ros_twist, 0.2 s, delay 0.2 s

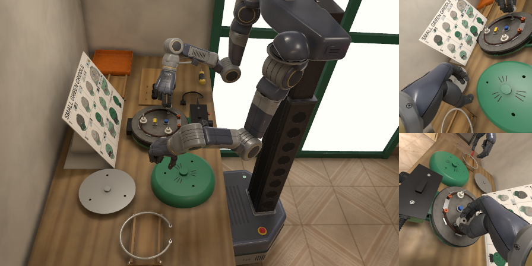R 401 -90 123, 0 0 -100, 37 93 0, 10, tips 15 32 124, 23 58 125, 6 56 125, -10 40 61, -21 39 55. L 456 276 163, 0 0 -100, -71 71 0, 35, tips 15 -22 124, 24 -72 125, 6 -71 125, -10 -40 66, -21 -39 59. Base. Camera 548 1085 1092, -18 -70 -69, -98 17 8

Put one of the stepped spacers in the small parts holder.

right_twist: {linear: {x: 0.008, y: -0.061, z: 0.064}, angular: {x: 0.00, y: 0.00, z: -0.45}}
right_gripper: {position: 0.000}
right_thumb: {thumb_x: 0.000, thumb_y: 0.000, thumb_z: 0.000}
right_index: {index_x: 0.000, index_y: 0.000, index_z: 0.000}
right_middle: {middle_x: 0.000, middle_y: 0.000, middle_z: 0.000}
right_ring: {ring_x: 0.000, ring_y: 0.005, ring_z: -0.006}
right_little: {little_x: 0.000, little_y: 0.003, little_z: -0.005}
left_twist: {linear: {x: 0.000, y: -0.002, z: 0.001}, angular: {x: 0.00, y: 0.00, z: 0.00}}
left_gripper: {position: 0.035}
left_thumb: {thumb_x: 0.000, thumb_y: 0.000, thumb_z: 0.000}
left_index: {index_x: 0.000, index_y: 0.000, index_z: 0.000}
left_middle: {middle_x: 0.000, middle_y: 0.000, middle_z: 0.000}
left_ring: {ring_x: 0.000, ring_y: 0.000, ring_z: 0.000}
left_little: {little_x: 0.000, little_y: 0.000, little_z: 0.000}
cmd_vel: {linear: {x: 0.000, y: 0.000}, angular: {z: 0.00}}
